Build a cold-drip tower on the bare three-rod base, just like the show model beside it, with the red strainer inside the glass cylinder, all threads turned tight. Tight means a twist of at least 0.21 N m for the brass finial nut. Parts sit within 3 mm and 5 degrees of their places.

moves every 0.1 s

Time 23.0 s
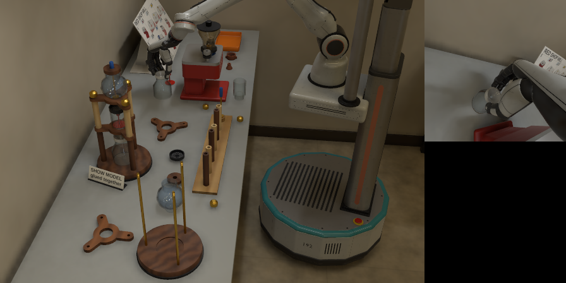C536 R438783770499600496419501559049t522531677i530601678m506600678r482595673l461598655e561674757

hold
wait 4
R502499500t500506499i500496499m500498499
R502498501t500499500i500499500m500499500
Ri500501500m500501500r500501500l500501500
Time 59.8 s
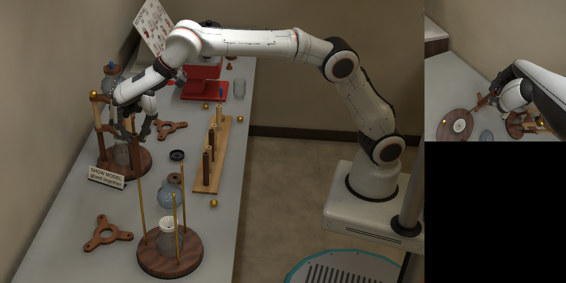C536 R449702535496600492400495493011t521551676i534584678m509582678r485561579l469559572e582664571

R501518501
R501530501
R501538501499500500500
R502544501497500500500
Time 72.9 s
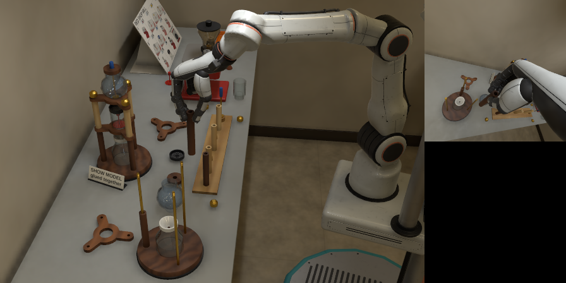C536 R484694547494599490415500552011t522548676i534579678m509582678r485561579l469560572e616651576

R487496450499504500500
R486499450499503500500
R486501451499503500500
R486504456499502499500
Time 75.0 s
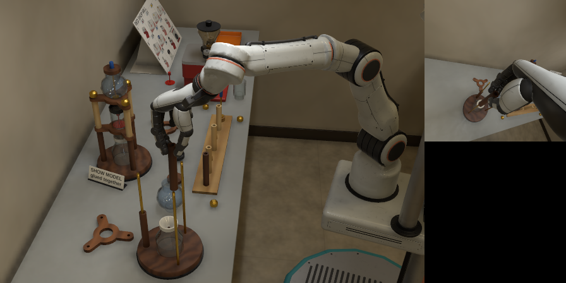C536 R475697516494599491419501559011t521548676i534579678m509582678r485561579l469560572e594660559

R499503498502500500500
R499503497502499499500t500512497m500494498
R499504499i499494498
R500505500501500500500
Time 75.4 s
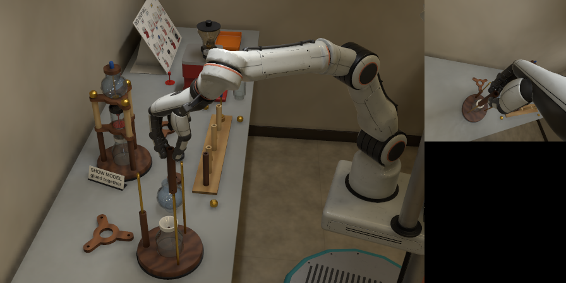C536 R474699515495600493419500558011t521548676i534579678m509582678r485561579l469560572e592662558

R502505501m500493497
R502504501t500512497
R501499501t500513496
Rt500514496i498493498
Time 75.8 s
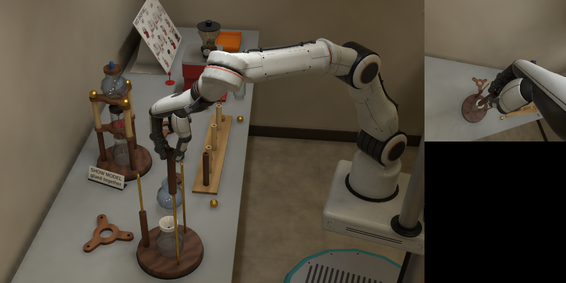C536 R474700515495600493419499559011t521548676i534579678m509582678r485561579l469560572e592662558

hold
Rt501514496i498493497
Rm499492496
hold
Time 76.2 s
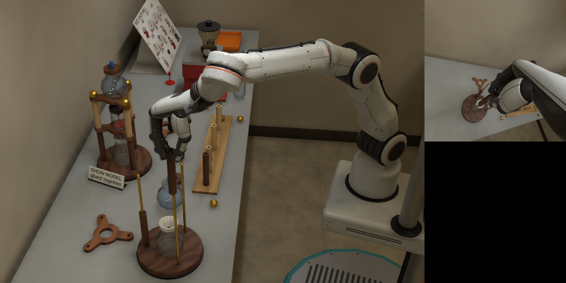C536 R474700515495600493419499559011t521548676i534578678m509582678r485561579l469560572e592662558

R501497501
R501494501
R502491501
R502493501
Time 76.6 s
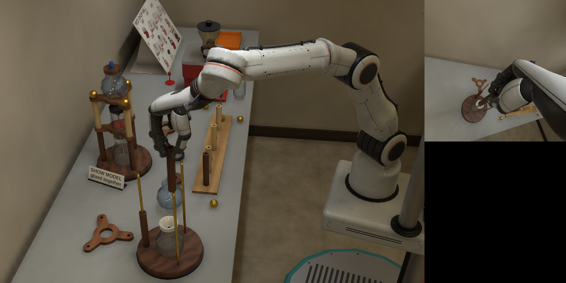C536 R474698515494600493419499559011t521548676i534578678m509582678r485561579l469560572e592662558

hold
hold
hold
R501501501500500499500
R501503500500500498500
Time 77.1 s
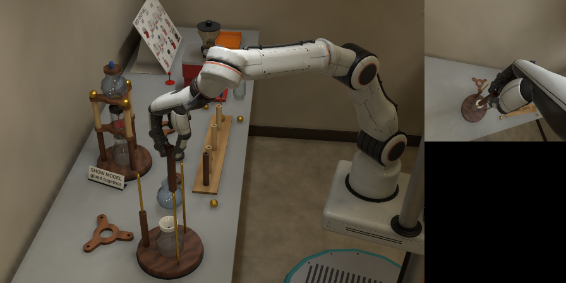C536 R474698515496600494419500559011t521548676i534578678m509582678r485561579l469560572e591662557

R501504500
R502505501
R502505501
R501505501
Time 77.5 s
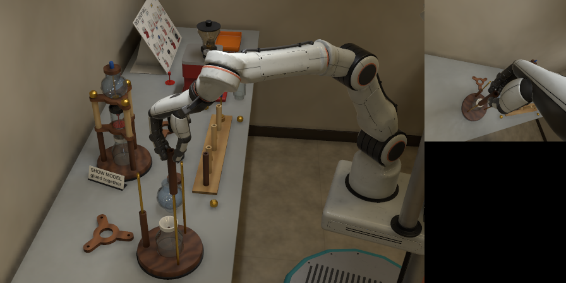C536 R474701515496600494419501559011t521548676i534578678m509582678r485561579l469560572e591662557

R501503500
R502501501
R502500501
hold
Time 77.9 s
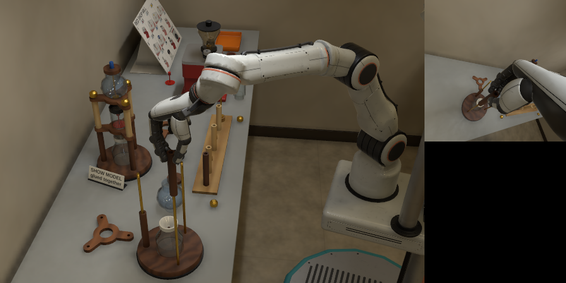C536 R474702515496600494419501559011t521548676i534578678m509582678r485561579l469560572e591662557

hold
R501509501
R501521501
R501535501
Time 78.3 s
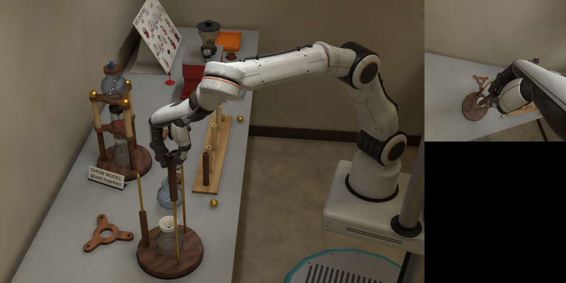C536 R474708515497600494419501559011t521548676i534578678m509582678r485561579l469560572e592662558

R501543501499500501500
R502550501497500503500
R503551502495500505500
R504550503492501507500
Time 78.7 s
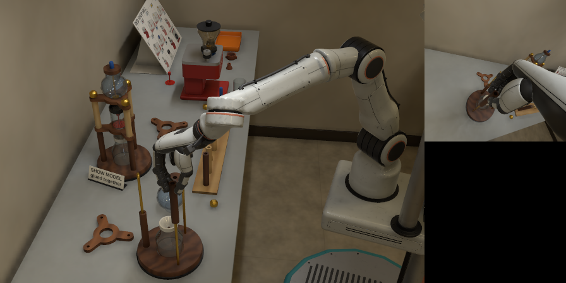C536 R474730515492599489419500558011t521548676i534578678m509582677r485561579l469560572e596659561

R503550504490501508500
R503551504489500509500
R503551503489500509500
R503551502490500507500
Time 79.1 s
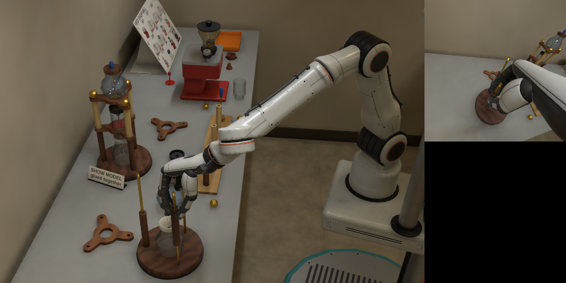C536 R474753515481595474419500558011t521548676i534578678m509582677r485561579l469560572e600657564

R503548502492500505500
R502541501
R501533501
R501523500
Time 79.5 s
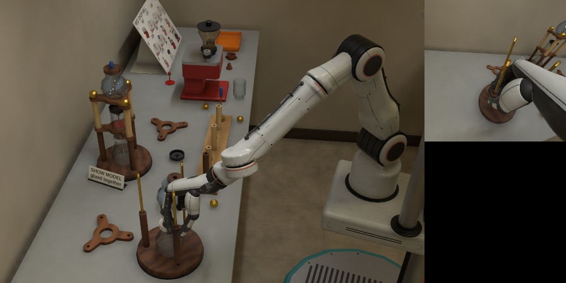C536 R474769515479593470419500558011t521548676i534578678m509582677r485561579l469560572e596659563

R501516500
R501507500
hold
Rt501513496i498494498m500493498
Rt501512496i498495498m500494498
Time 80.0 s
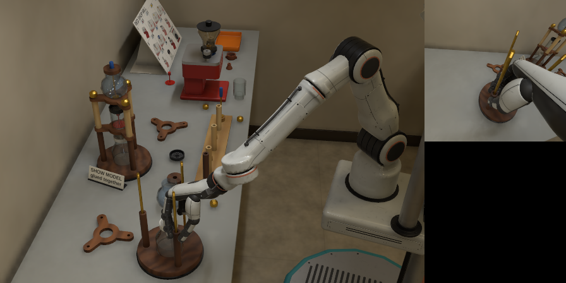C536 R474772515478593470419500558012t521548676i534579678m509583677r485561579l469560572e594660562

Rt501508498i499497499m500496499
R500498500t500503500i500499500m500498500
Rt500499500i500500499m500501500
Rt500499500i500501500
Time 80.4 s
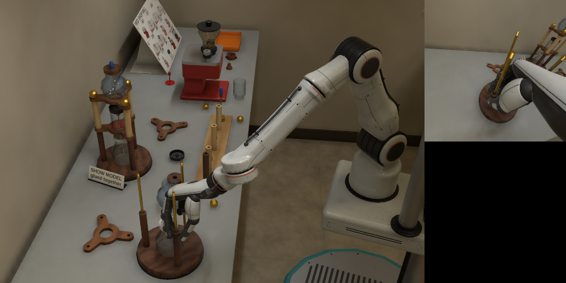C536 R474772515478593470419500558014t520546677i534580678m508584678r485561579l469560572e594660562

Rt500498500i500502500m500502500
Rt500498500i500502500m500502500
Rt500495500i500507500m500506500r500499502l500499502
Rt501494500i500512500m500509500
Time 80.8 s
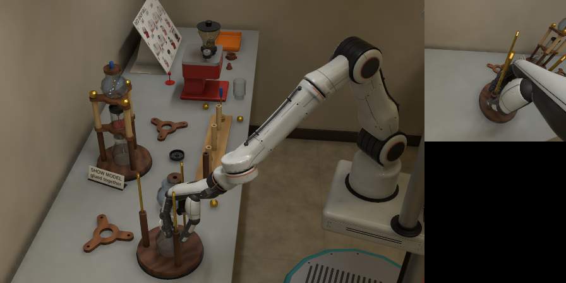C536 R474772515478593469419500558023t520542677i534585678m508589678r485560581l469559573e594660562

Rt501496500m500506500r500497508l501497507
Ri499505500r500498506l502496506
Rl501498507
R501497501r501498505l501500505
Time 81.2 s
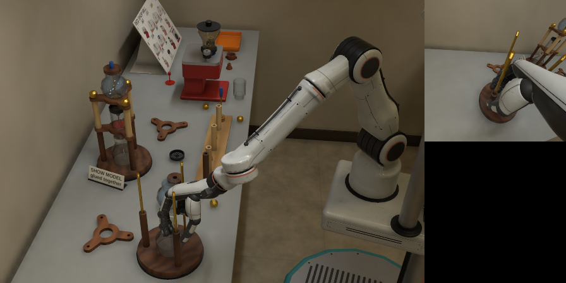C536 R474772515478593469419500558032t521540677i533593678m509593678r486558587l469555581e594660562

R501489501l500501504
R501478501r500500503l501500503
R501464501r499501502
R501454500r499501502
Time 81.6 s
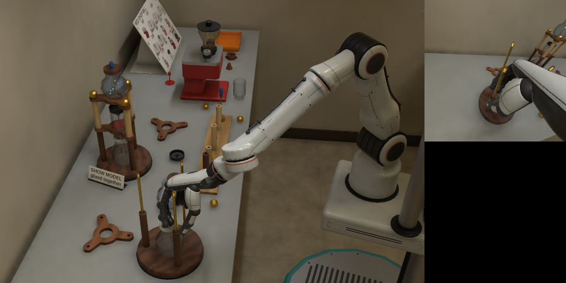C536 R474761515478592469419500559032t521539677i533593678m509593678r486557592l470556585e597658564

R501448500
R501447500
R501447501r500500501
R501449501t500499500i500501500m500501500
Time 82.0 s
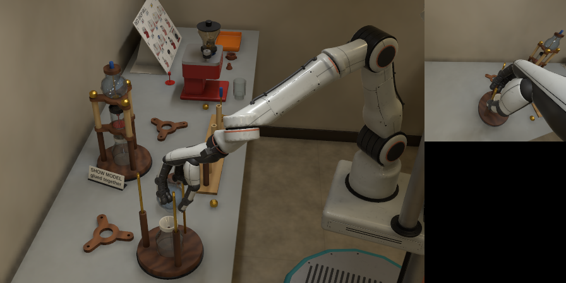C536 R474739515478593469419500559032t521539677i533593678m509593678r486557594l470556585e604655567

R501456501
R502466503500501500500
R506477512501504499500
R511483524502506498500
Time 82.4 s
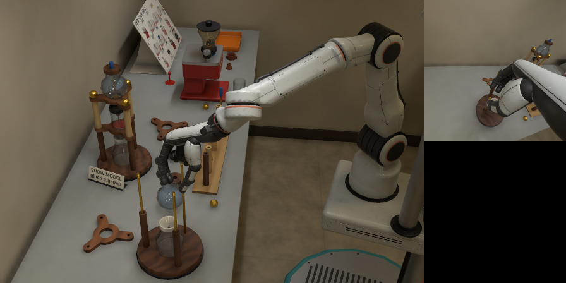C536 R476726519478593471421500562034t521539677i533594678m509594678r486557594l470556585e608653570

R515487536503508498500
R518489543503510497500
R519494547503510496500
R519499550504509496500
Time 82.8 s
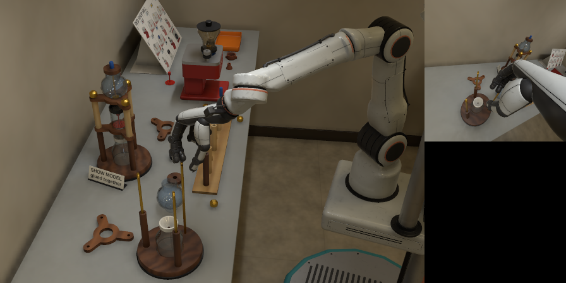C536 R483722538478595478431501572034t521539677i533594678m509594678r486557594l470556585e615651574

R516506549504507497500
R514512548504505497500
R512520548503504496500
R509524546503502496500
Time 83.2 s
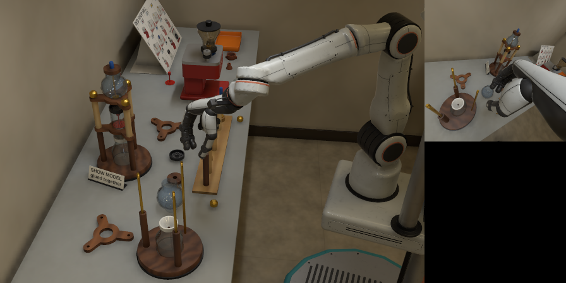C536 R488729559481597483436501577034t521539677i533594678m509594678r486557594l470556585e622650578

R507529544503502497500
R506530542503501498500
R506531542503501498500
R505531542503502498500
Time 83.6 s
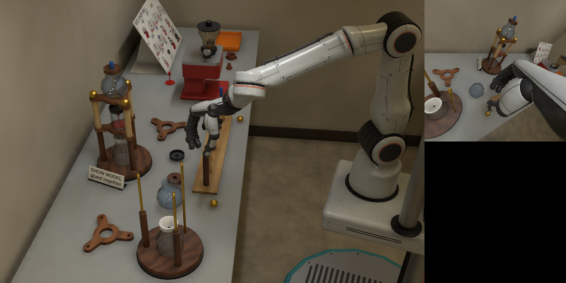C536 R490742577485598486437501577034t521539677i533594678m509594678r486557594l470556585e622650580

R504532541503502498500
R504532542503502498500
R505531543503503498500
R505529542503504498500
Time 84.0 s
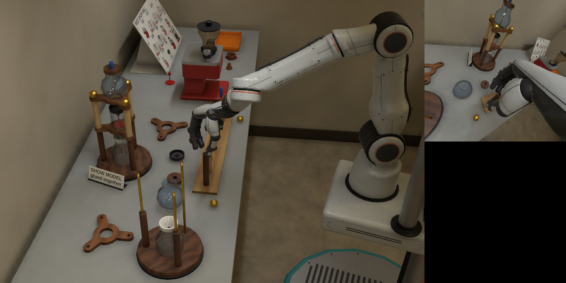C536 R491756595488599490439501579034t521539677i533594678m509594678r486557594l470556585e618651581

R505528541503504498500
R505526539503505498500
R504521530
R503514518502503500500
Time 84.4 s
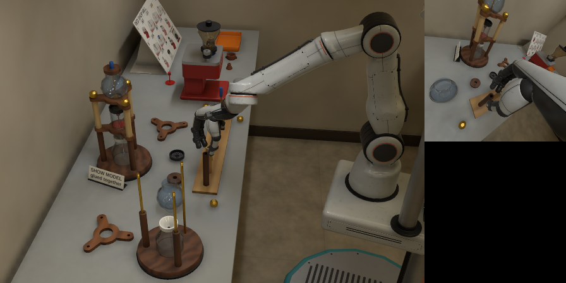C536 R493766610491599492443501582034t521539677i533594678m509594678r486557594l470556585e612652582

R502507508
hold
hold
hold
